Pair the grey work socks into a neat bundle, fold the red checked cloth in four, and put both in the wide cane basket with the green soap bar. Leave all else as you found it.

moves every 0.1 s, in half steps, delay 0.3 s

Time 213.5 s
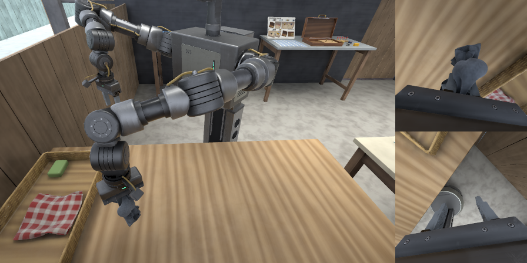C538 R404625454500600500416500554067e378535505 L453643336500600500420500440017e506558364

B500500487
B500500485
B500500484
B500500483
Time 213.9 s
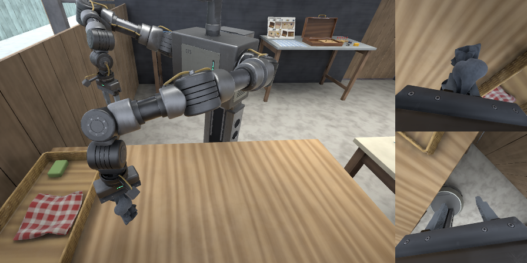C538 R403625457500600500417500556067e378535509 L449643338500600500418500442017e502558364

B500500482
B500500482
B500500483
B500500484
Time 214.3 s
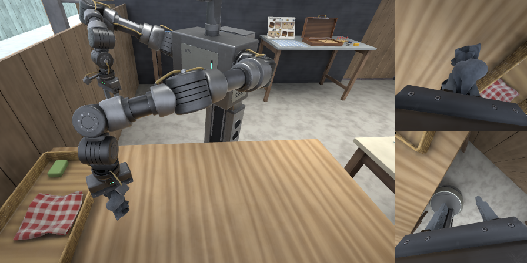C538 R402625463500600500420500559067e379535516 L442643341500600500416500446017e496558366

B500500484
B500500485
B500500488
B500500491
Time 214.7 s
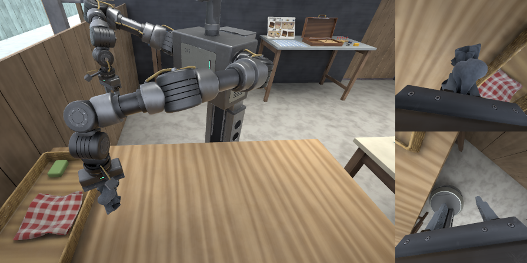C538 R400625469500600500423500563067e380535523 L435643346500600500413500450017e490558367

B500500493
B500500495
hold
B500500498
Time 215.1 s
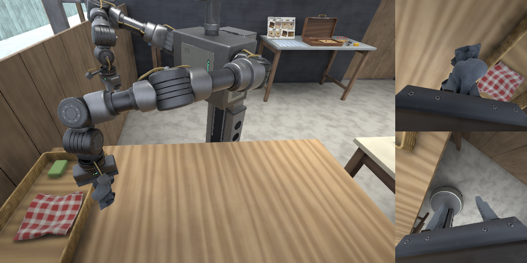C538 R400625473500600500425500566067e381535528 L430643349500600500412500453016e487558368

B500500497
B500500494
B500500491
B500500488
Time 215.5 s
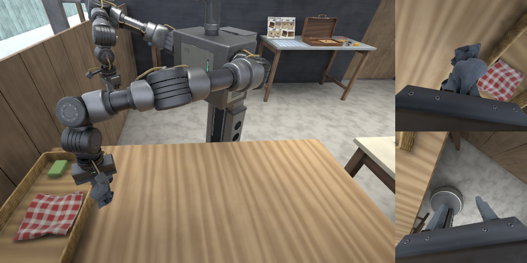C538 R400625474500600500425500567067e382535529 L428643350500600500411500454016e486558369

B500500487
B500500485
B500500484
B500500483
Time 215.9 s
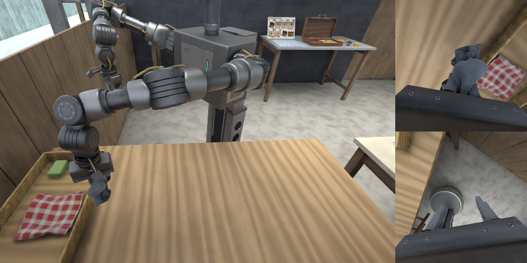C538 R399625478500600500427500568067e383535533 L425643352500600500410500456016e482558370

B500500482
B500500482
B500500482
B500500483
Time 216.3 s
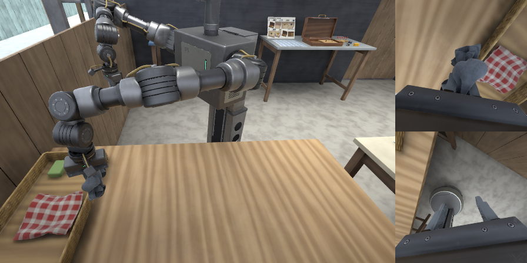C538 R399625483500600500430500572067e385535540 L419643357500600500408500460016e476558372

B500500483
B500500485
B500500487
B500500489
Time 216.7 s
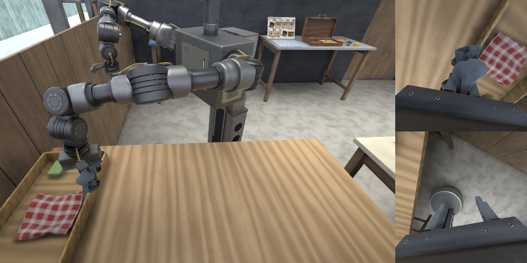C538 R398625490500600500434500575067e388535547 L412643363500600500406500465016e470558375

B500500491
B500500494
B500500496
hold
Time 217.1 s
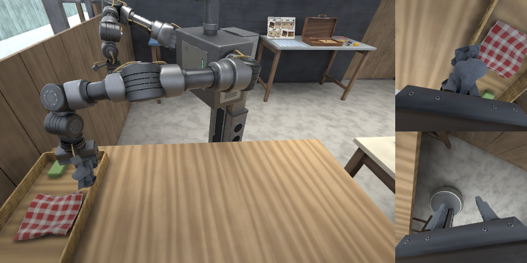C538 R398625495500600500437500578067e389535552 L407643367500600500405500468016e466558377

B500500498
B500500496
B500500493
B500500490
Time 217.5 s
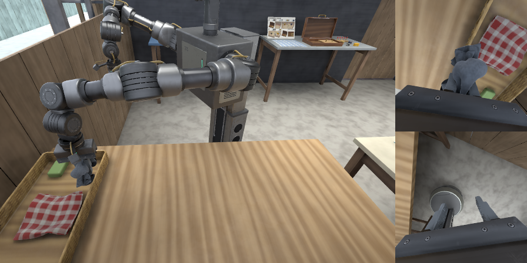C538 R398625496500600500438500578067e390535553 L406643368500600500405500469016e465558377

B500500488
B500500486
B500500484
B500500483
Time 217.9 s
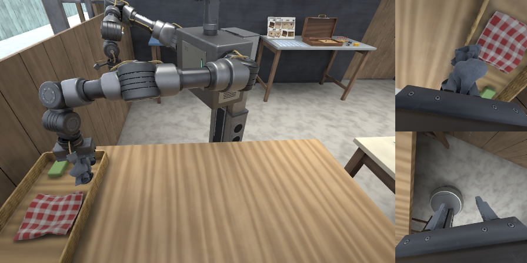C538 R398625499500600500440500580067e391535556 L403643371500600500404500472016e462558379

B500500483
B500500482
B500500482
B500500483
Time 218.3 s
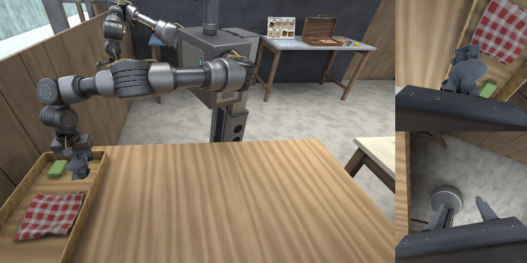C538 R399625504500600500443500582067e395535562 L398643376500600500403500476016e457558382

B500500484
B500500485
B500500487
B500500490
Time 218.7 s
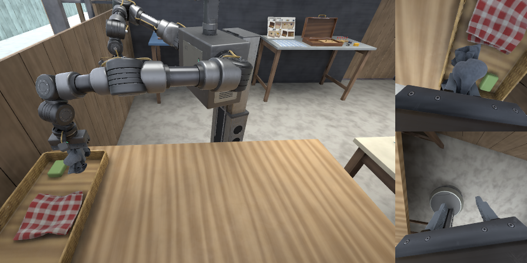C538 R400625511500600500447500585067e398535569 L392643383500600500402500481016e452558385

B500500492
B500500494
hold
B500500494
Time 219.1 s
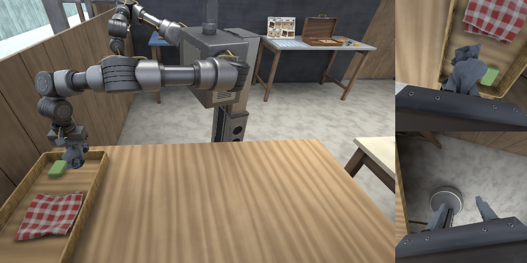C538 R400625515500600500450500587067e401535573 L389643388500600500401500484016e448558388

B500500484
B500500476
B500500480
hold
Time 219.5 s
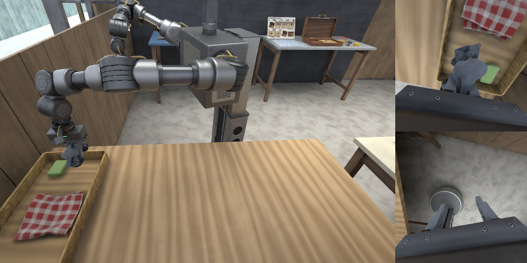C538 R401625517500600500452500587067e402535575 L387643390500600500401500486016e446558389

hold
hold
hold
hold
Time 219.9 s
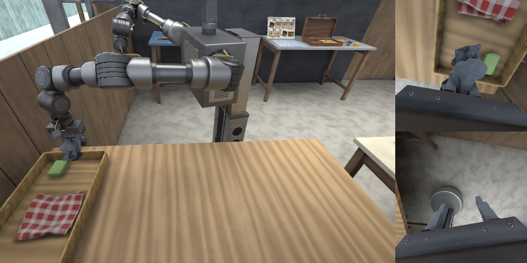C538 R402625524500600500456500590067e406535580 L382643397500600499400500490016e442558393

hold
hold
hold
hold
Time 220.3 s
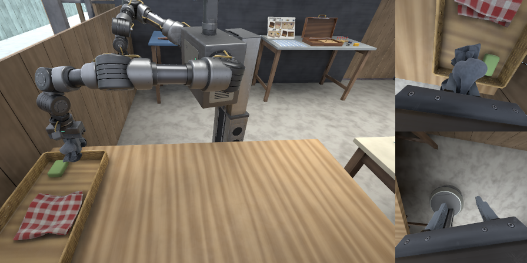C538 R402625522500600500455500589067e405535580 L383643396500600500401500490016e443558392

hold
hold
hold
hold
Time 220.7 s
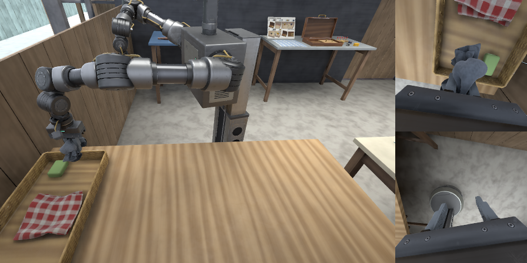C538 R402625522500600500455500589067e405535580 L383643396500600500401500490016e443558392

hold
hold
hold
hold
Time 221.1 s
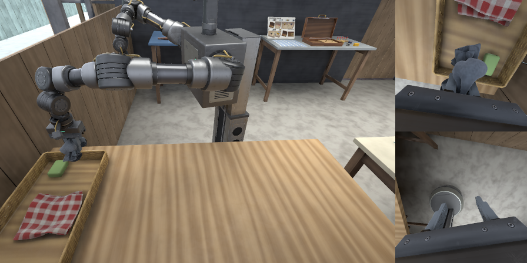C538 R402625523500600500455500589067e405535580 L383643396500600500401500490016e443558392

hold
L503524482
L504550468500500500500
L505578466
L501588480
L500590492500500500500
L500578500
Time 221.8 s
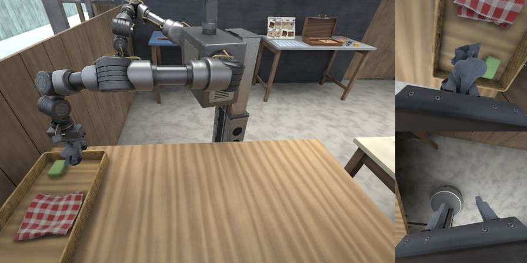C538 R402625523500600500455500589067e405535580 L383651391500600500401500490016e443564391

L499560502
L500546500499500502540
L500526500499500502540
L500510500500500500540
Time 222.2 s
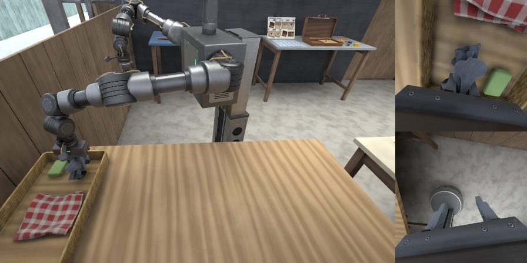C538 R402625523500600500455500589067e405535580 L383666390500600500401501489016e442576394

L500500500500500500540
L500500500500500500540
L501498498500500500527
hold
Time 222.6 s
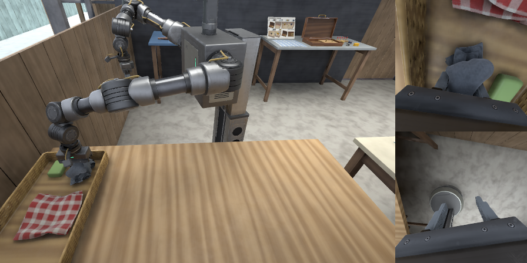C538 R402625522500600500455500589067e405535580 L383670390500600500401500489057e441579395

hold
hold
hold
hold
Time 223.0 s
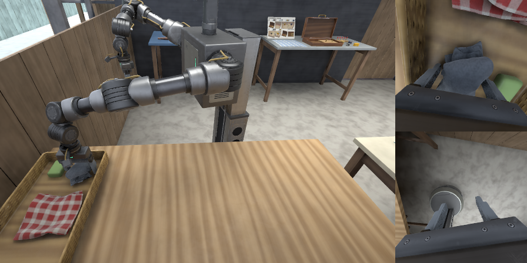C538 R402625523500600500455500589067e405535580 L383670390500600500401500489091e442579395

hold
L499500502
hold
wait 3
L502470501
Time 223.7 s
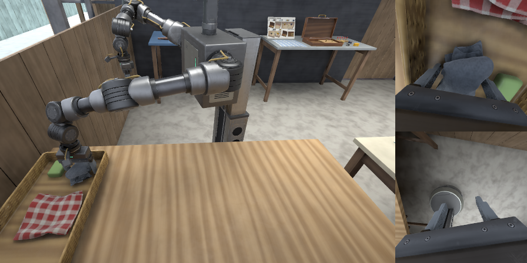C538 R402625523500600500455500589067e405535580 L383670391500600500401500489091e441579395

L502438501
L501404496
L505392495
L511382488
L517386482
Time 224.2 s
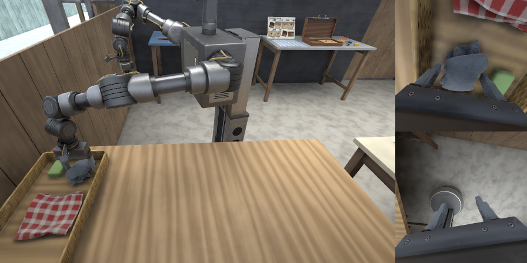C538 R402625522500600500455500589067e405535580 L383660390500600500401500489091e442571392

L524388471e528410466
L528392466e533408469
L527406468e531420477
L521430476e523438490
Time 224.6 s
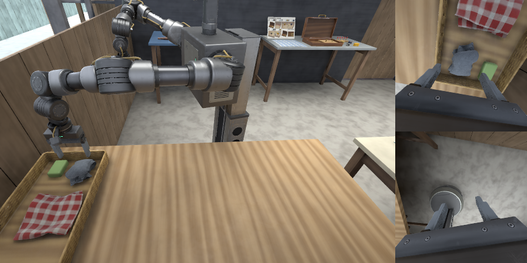C538 R402625522500600500455500589067e405535580 L387635386500600500401500489091e446555385

L512460487
hold
L500500500
hold
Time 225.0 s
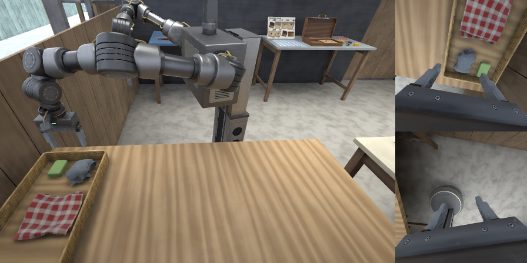C538 R402625523500600500455500589067e405535580 L390623382500600500401500489091e452541381

hold
hold
hold
hold
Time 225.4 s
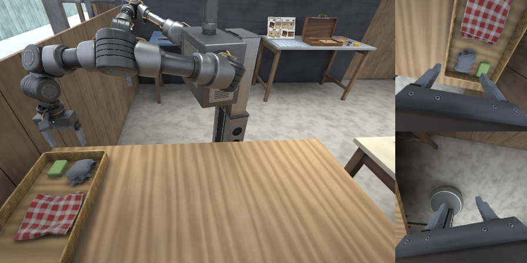C538 R402625523500600500455500589067e405535580 L390623382500600500401500489091e452541382

hold
hold
hold
hold
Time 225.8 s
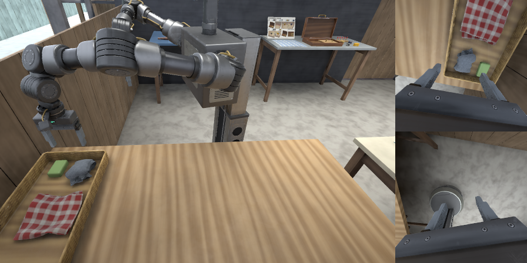C538 R402625523500600500455500589067e405535580 L390623382500600500401500489091e452541382

hold
hold
hold
hold
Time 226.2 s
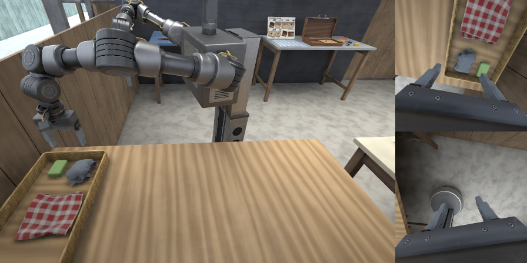C538 R402625523500600500455500589067e405535580 L390623382500600500401500489091e452541382

done
